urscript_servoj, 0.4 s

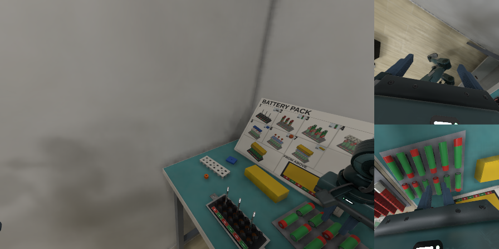R joints 97 62 -95 116 -93 91 -76, 422 -284 71, 9 -9 -99, 77 64 1, 24. L joints 82 135 -66 135 -73 100 -118, 141 469 140, 0 0 -100, 87 -50 0, 110. Torso joints 283. Base. Head 14 25. Camera 119 22 444, 88 22 -42, 24 -97 0
servoj([1.6978, 1.0894, -1.6553, 2.0280, -1.6317, 1.5943, -1.3240]) # right
rq_move(199) # right
servoj([1.4384, 2.3584, -1.1464, 2.3515, -1.2690, 1.7390, -2.0564]) # left
rq_move(0) # left
set_torso([0.283])
set_base([0.000, 0.000, 0.0000])
set_head([0.2445, 0.4329])

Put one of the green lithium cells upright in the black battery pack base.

servoj([1.6793, 1.0905, -1.6631, 2.0369, -1.6480, 1.5811, -1.2862]) # right
set_base([0.000, 0.000, -0.0001])
